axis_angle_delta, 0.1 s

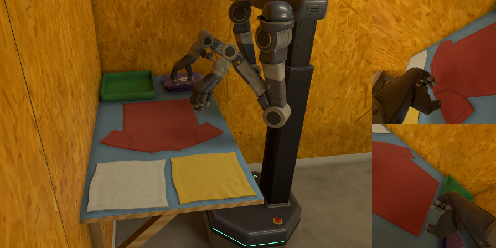R 365 -151 905, 0 0 -100, 100 0 0, 35, tips 15 22 124, 21 72 125, 4 71 125, -12 72 122, -28 74 109. L 324 146 928, 1 1 -100, -93 -36 -1, 35, tips 15 -22 124, 21 -72 125, 4 -72 125, -12 -72 122, -28 -74 109. Base. Camera 563 1373 1564, -12 -86 -50, -99 14 -1

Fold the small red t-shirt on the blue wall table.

right position: -0.8 0.3 -1.7; rotation: 0.00 -1.00 0.02 0.2; gripper: 3.5; thumb: 0.0 0.0 0.0; index: 0.0 0.0 0.0; middle: 0.0 0.0 0.0; ring: 0.0 0.1 0.0; little: 0.0 0.0 0.0
left position: -2.0 -0.2 -2.4; rotation: -0.14 0.03 0.99 3.5; gripper: 3.6; thumb: 0.0 0.1 0.0; index: 0.0 0.0 0.0; middle: 0.0 -0.1 0.0; ring: 0.0 0.0 0.0; little: 0.0 0.0 0.0
base: 0.0 0.0 0.0
